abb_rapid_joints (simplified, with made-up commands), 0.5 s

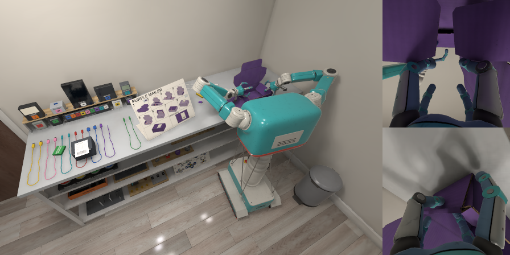R joints 80 81 -70 138 -118 71 163, 450 -252 60, 55 8 -83, -16 99 0, 25, tips 0 -13 117, 73 0 121, 0 25 122, -54 0 118. L joints 101 48 -109 114 100 27 -52, 452 -49 112, 21 -97 -11, 66 22 -72, 67, tips 0 40 123, 34 0 123, 0 -41 123, -41 0 123. Torso joints 299. Base. Camera -615 736 973, 66 -19 -73, -28 -96 0
T_ROB_R: MoveAbsJ [79.9,80.6,-69.7,137.7,-117.8,71.0,163.3], v10, fine, tool0;
T_ROB_R: g_MoveTo 24.6;
T_ROB_R: Set_thumb [0.0,-13.1,116.8];
T_ROB_R: Set_index [72.9,0.0,120.8];
T_ROB_R: Set_middle [0.0,25.0,122.2];
T_ROB_R: Set_ring [-53.5,0.0,118.0];
T_ROB_L: MoveAbsJ [101.5,48.5,-108.5,113.6,100.5,27.1,-51.6], v10, fine, tool0;
T_ROB_L: g_MoveTo 67.3;
T_ROB_L: Set_thumb [0.0,39.9,123.2];
T_ROB_L: Set_index [34.2,0.0,122.7];
T_ROB_L: Set_middle [0.0,-40.8,123.2];
T_ROB_L: Set_ring [-41.0,0.0,123.0];
Set_torso [298.5];
Set_base [0.0,0.0,0.0];

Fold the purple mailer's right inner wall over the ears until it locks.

T_ROB_R: MoveAbsJ [80.0,80.5,-69.7,137.5,-117.7,71.0,163.1], v10, fine, tool0;
T_ROB_R: g_MoveTo 22.0;
T_ROB_R: Set_thumb [0.0,-12.1,116.8];
T_ROB_R: Set_index [72.9,0.0,120.9];
T_ROB_R: Set_middle [0.0,24.4,122.0];
T_ROB_R: Set_ring [-54.0,0.0,117.7];
T_ROB_L: MoveAbsJ [101.2,48.3,-108.5,113.6,100.6,27.2,-52.0], v10, fine, tool0;
T_ROB_L: g_MoveTo 79.8;
T_ROB_L: Set_thumb [0.0,50.1,123.3];
T_ROB_L: Set_index [52.2,0.0,122.4];
T_ROB_L: Set_middle [0.0,-43.7,123.1];
T_ROB_L: Set_ring [-43.9,0.0,122.9];
